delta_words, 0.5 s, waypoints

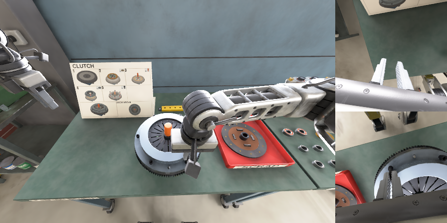R 65 360 155, 0 100 0, -100 0 -2, 5. L -419 262 298, 0 100 -1, 94 -1 -35, 24. Base. Head 0 45. Camera 495, 0 71 71, 100 0 0

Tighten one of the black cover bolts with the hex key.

R right 3 near 1 cw 30 close 5 L right 0 B500500500
